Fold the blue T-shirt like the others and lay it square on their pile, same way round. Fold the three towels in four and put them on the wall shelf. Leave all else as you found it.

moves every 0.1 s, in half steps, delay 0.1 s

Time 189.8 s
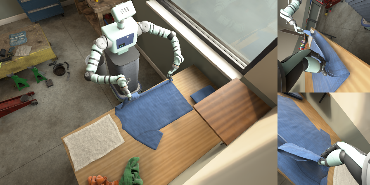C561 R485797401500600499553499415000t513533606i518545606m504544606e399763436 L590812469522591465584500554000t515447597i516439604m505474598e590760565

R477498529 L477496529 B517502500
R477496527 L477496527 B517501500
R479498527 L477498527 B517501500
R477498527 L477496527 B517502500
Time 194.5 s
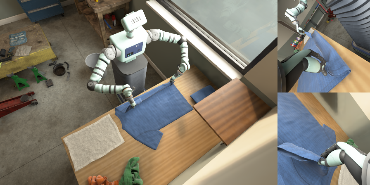C561 R493806387492599513553515416000t513533606i518545606m504544605e410762413 L595817460504600494585500553000t515447597i516439604m505474598e612757544

R515532474507500507500 L511514483521500512500
R513530475507500505500 L509516486521500514500
R512532479507500505500 L507516486521500514500
R512534481507500505500 L507518486521500512500
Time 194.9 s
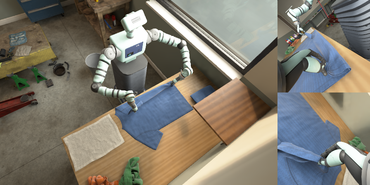C561 R496814381487597520552524418000t513533606i518545606m504544605e417766411 L597821457493599511585500553000t515447597i516439604m505474598e611760532

R510536481507500505500 L505520487523500514500
R509538484507500505500 L506522489523500514500
R507538484505500505500 L506522489523500514500
R507534486505500503500 L506520489521500512500
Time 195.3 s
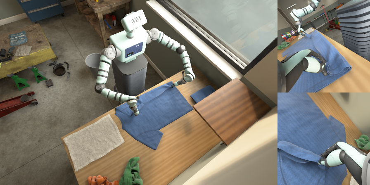C561 R499823377483595526551531420000t513533606i518544606m504544605e424769411 L598826454482594528585500553000t515447597i516439604m505474598e607762518

R505518493 L503510493511498506500
R500504500500500500500
hold
hold
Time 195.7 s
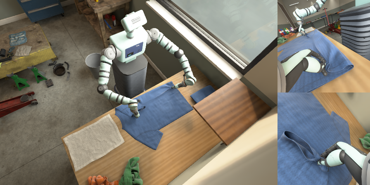C561 R500828375482594529550534421000t513533606i518544606m504544605e428771411 L599828452476590537584500554000t514447597i516439604m505474598e602764508

hold
hold
R500498498
L498498502500502500500
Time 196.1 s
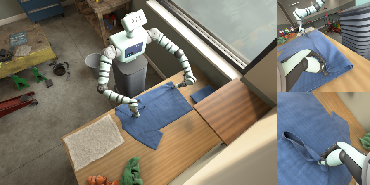C561 R500828375482594529550534420000t513533606i518544606m504544605e428772411 L599828452477590537584500554000t514447597i516439604m505474598e602764508

hold
L496496503500500500500
hold
hold
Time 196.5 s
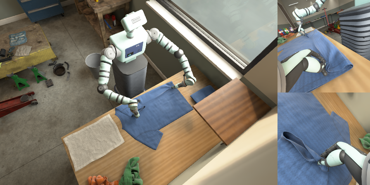C561 R500828374482594529550534420000t513533606i518544606m504544605e428772411 L599829452477590537585500553000t514447597i516439604m505474598e602764508

L498498502
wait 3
R500498500t507545469i496469481 L497498505
R502500498t504534481i498479489m500493495 L497498507t502492493i501518495m499492504
R502500498t501505496i499503499m500511500 L498498509t499519506i502504500m498471509
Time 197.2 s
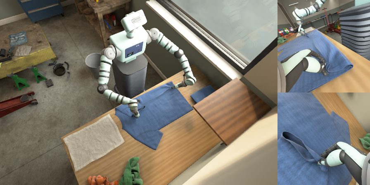C561 R500828374482594529550534420000t513533606i518544606m504544605e428772411 L599829453477590537585500553000t514447597i516439604m505474598e602764508

R500500500t500478499i500523499m500523500 L498500509t498541508i502492501m498461508
R500500500t500473499m501521500 Lt498542508i501489501m499467505
Rt500472499i500525498m500520500 Lt499538502i501487500m501478499
R498496500t500487499i500512499m500510500 Lt500517500i500492500m502482498
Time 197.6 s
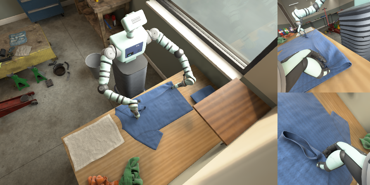C561 R501829374482594529550534420028t513520605i518560606m503562605e429772411 L599829454477590537585500553028t513477605i518433605m503441606e602764509

Rt500496500i500508500m500505500 Lt500505499m502486497
Rm500502500 Li500498500m501490498
Rt500501500 Li500501500m501495499
Rt500501500 Lt500499500m500498500
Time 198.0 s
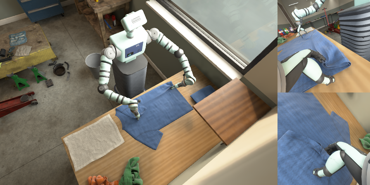C561 R501828374482594528550534420051t513507604i518571605m504570605e429772411 L599829454477590537585500553056t513493604i518425605m504423603e602764509

Li500502499m500502501
Li500503500m499506502
Li500503500m499507502
hold
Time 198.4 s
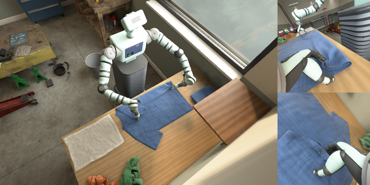C561 R501828374482594528550534420050t513508604i518571605m504571605e429772411 L599829454477590537585500553054t513492604i518427605m504424604e602764509

hold
hold
Lm500501500
R500498498t500498500i500505500m500503500 L498494500t500502500i500498500m500499500
R506492489m500504501 L502486498498500498500
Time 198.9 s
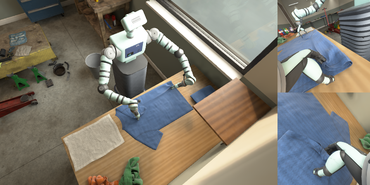C561 R501828374482594528550534420050t513508604i518571605m504571605e429772411 L599829454477590537585500553050t513492604i518429605m503429605e602764509

R510488481498500498500i500505500 L505480493495500497500
R514484479m500501500 L504478491493500495500
R514482477495500497500i500499500 L504476491491500494500
R513480475493500495500i500497500m500499499 L506474489488500492500
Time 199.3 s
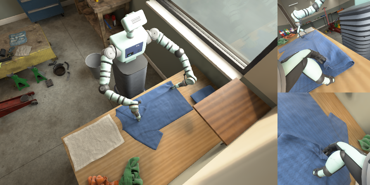C561 R503827370482594528550533420056t513506604i518575605m503574606e432771410 L600826452479592534585500553053t513494604i518427605m503428605e604762510

R515476472488500492500m500499500 L507474484481500490500
R516472468486500491500 L510474480476500484500
R518472468486500491500 L511474475474500483500
R518472468486500491500 L513474473472500481500
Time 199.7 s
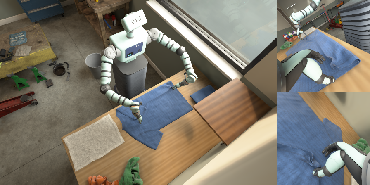C561 R506822363487597520552524418054t513506604i518573605m504573605e435769409 L602821447487597521585500553053t513494604i518427605m503428605e606759514

R518472468483500489500 L513476473470500482500
R518472468483500489500 L511474475470500482500
R516472468484500491500 L511474475472500481500
R516472468484500491500 L511476473472500481500
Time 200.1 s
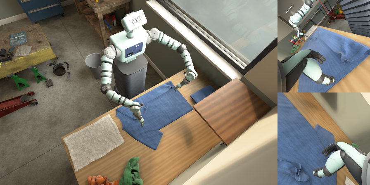C561 R511817354494599509553511416054t513506604i518573605m504573605e437768409 L606816440501600499585500553053t513494604i518427605m503428605e609758520

R514476470486500491500 L510478478474500485500
R507486484 L506486489486500493500
R502494498
hold
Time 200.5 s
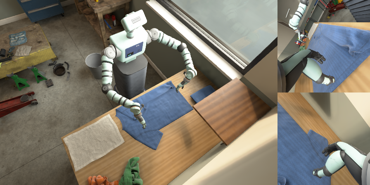C561 R514813348500600500553501416054t513506604i518573605m504573605e439767408 L609813435511598483585500553053t513494604i518427605m503428605e610758523

hold
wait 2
R496496503
hold
hold
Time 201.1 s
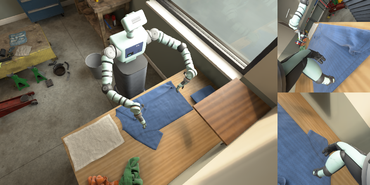C561 R514813348500600500554500416054t513506604i518573605m504573605e439767408 L609813435511598483585500553053t513494604i518427605m503428605e610758523

hold
B505500500
B517499500
B531499500
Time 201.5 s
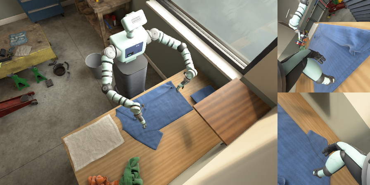C561 R514812348500600500553500415054t513506604i518573605m504573605e439767408 L609812434511598482585500553053t513494604i518427605m503428605e610758522

L502504491500500500500 B542499500
B547499499
R502502498500500500500 B546499499
B539499500
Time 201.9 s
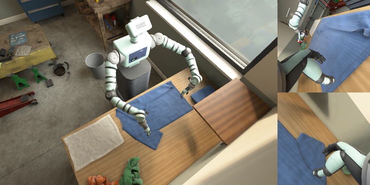C561 R525813330500600501553501415054t513506604i518573605m504573605e448767393 L619813417511598483585500553053t513494604i518427605m503428605e618758507

R492486512 B527499500
B512499500
hold
hold
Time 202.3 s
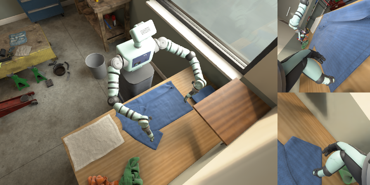C561 R530813322500600500553500415054t513506604i518573605m504573605e453767383 L624813408511598483585500553053t513494604i518427605m503428605e625758498

hold
hold
hold
hold
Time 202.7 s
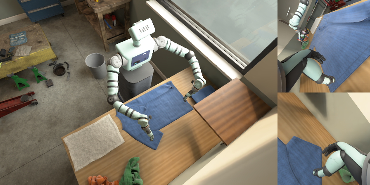C561 R529812323500600500553500415054t513506604i518573605m504573605e453767383 L623813409511598482585500553053t513494604i518427605m503428605e625758497

hold
L497494505
hold
hold
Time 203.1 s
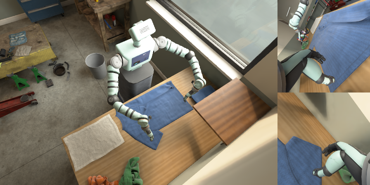C561 R529812323500600500553500415054t513506604i518573605m504573605e453767383 L623812409511598482585500553053t513494604i518427605m503428605e625758498

R500496500 L498496500
Re503506495 Le504504497
R498494502e498512492 L498494502e506510499
Re498518490 Le510516500
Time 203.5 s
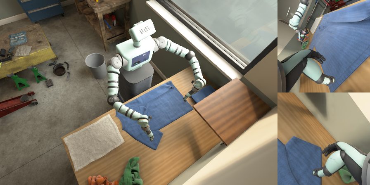C561 R529813323500600500553500415054t513506604i518573605m504573605e453767383 L623813409511598482585500553053t513494604i518427605m503428605e625758498

Re498520488 Le510516500
R498494502e497522484 Le512518500
Re496524482 L498492500e514520499
Re496528482 Le514522499
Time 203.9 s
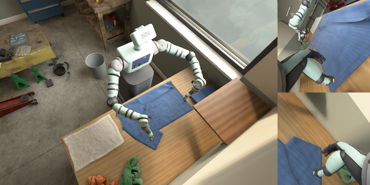C561 R529812323500600500553500415054t513506604i518573605m504573605e452772380 L623812409511598482585500553053t513494604i518427605m503428605e628762499

Re498528482 Le514524499
Re498526482 L498496502e514524499
Re500526482 Le514524497
R498494500e501524484 Le511522496
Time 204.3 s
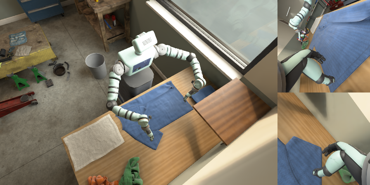C561 R529812323500600500553500415054t513506604i518573605m504573605e450778376 L623812409511598482585500553053t513494604i518427605m503428605e631767499

R498498502e503522485 L498498500e509520494
R498498502e504516489 Le507516494
Re504514491 Le505514495
L498498502
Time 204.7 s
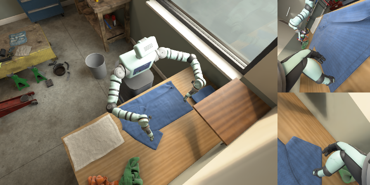C561 R529812323500600500553500415054t513506604i518573605m504573605e449783373 L623812409511598482585500553053t513494604i518427605m503428605e634771500

hold
hold
hold
hold
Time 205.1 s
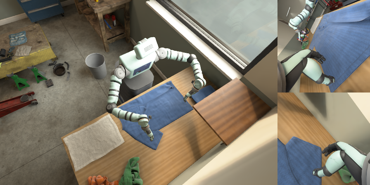C561 R529812323500600500553500415054t513506604i518573605m504573605e449783372 L623812409511598482585500553053t513494604i518427605m503428605e634771500

R511512485 L504516491
R522524469 L510532480498500498500
R527530464 L513540475
R527528464 L511538475498500498500
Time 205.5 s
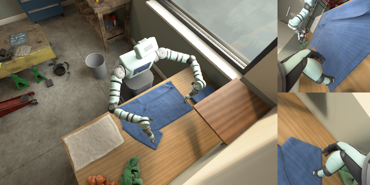C561 R532816318500600500553500415054t513506604i518573605m504573605e453784372 L625817406511598481585500553053t513494604i518427605m503428605e633773497

R523526465 L511536475497500496500
R522526467 L513532475
R519524474 L515520472502498500500
R516522478 L516512470505498503500
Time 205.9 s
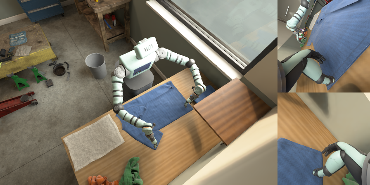C561 R538822310500600501553501415054t513506604i518573605m504573605e463786372 L628825400512597481585500553053t513494604i518427605m503428605e632778491

R514520479 L516508468505500503500
R512520481 L516506468505500503500
R508516488 L510506480
R503512495 L503506493502500500500
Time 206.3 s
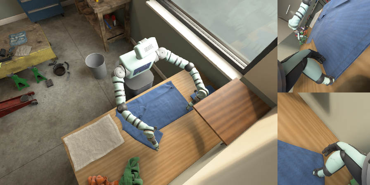C561 R541827305500600500553500415054t513506604i518573605m504573605e471786373 L632828393509598485585500553054t513494604i518427605m503428605e628778480

R500510502 L500506500
R499508504 L500506500
R496508503 L498508500
R496508503 L498508500
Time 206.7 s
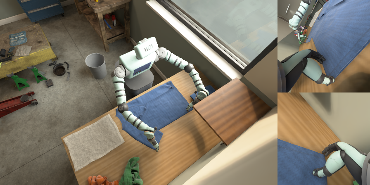C561 R541830305500600500553500415054t513506604i518573605m504573605e473786374 L633830392509598485585500553054t513494604i518427605m503428605e627779477

R496504503
hold
hold
R498504502t500503500i500497500m500497500 L498502502t500497500i500504500m500503500
Rt500505500i500494500m500495500 Lt500494500i500506500m500505500
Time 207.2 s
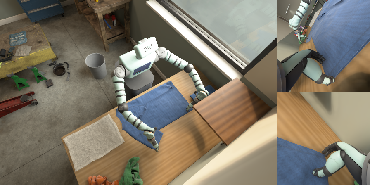C561 R541831305500600500553500415054t513506604i518573605m504573605e473787374 L633831392509598485585500553054t513494604i518427605m503428605e626780477

R496506503 Lm500505500
Rt500505500i500495500m500495500 L500502500t500495500i500506500m500505500
Rt500505500i500495500m500495500 Lt500496500i500506500m500505500
Rt500506500i500495500m500495500 Lt500496500m500505500
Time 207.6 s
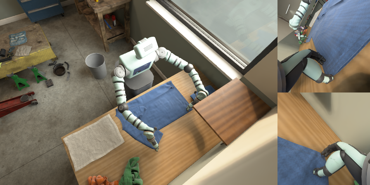C561 R541831305500600500553500415047t513508604i518567605m504569605e473787374 L632831392509598485585500553044t513489604i518430605m503433605e626780477

Ri500495500m500495500 Lt500496500i500505500m500505500
R498504502i500495500m500496500 Lt500496500i500505500m500505500
Rt500505500i500495500m500496500 Lt500496500m500505500
Rt500505500i500495500m500496500 Lt500496500i500505500m500505500
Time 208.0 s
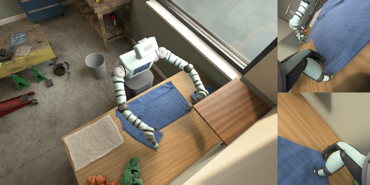C561 R541831305500600500553500415039t513510604i518560605m504563605e473787374 L632831392509598485585500553035t513484604i518433605m504440605e626780476

Rt500506500i500495500m500496500 Lt500496500m500505500
Ri500495500m500496501 Lt500496500i500505500m500505500
Rt500506500i500495500m500496501 Lt500496500m500505500
Rt500506500i500495500m500496500 Lt500496500i500505500m500505500
